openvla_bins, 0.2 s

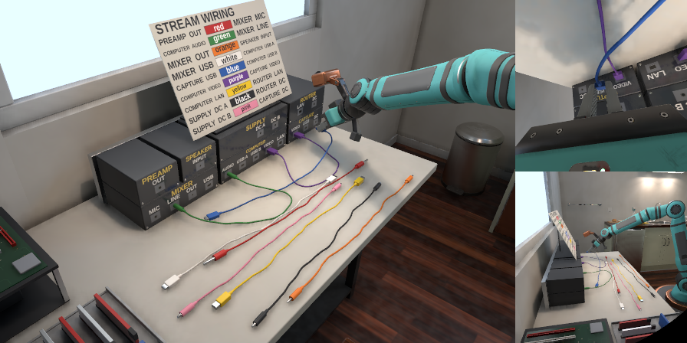R 212 -143 1304, -41 28 87, -82 30 -49, 17. Camera 677, 0 -83 -56

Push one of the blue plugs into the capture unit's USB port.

132 126 144 134 111 125 0
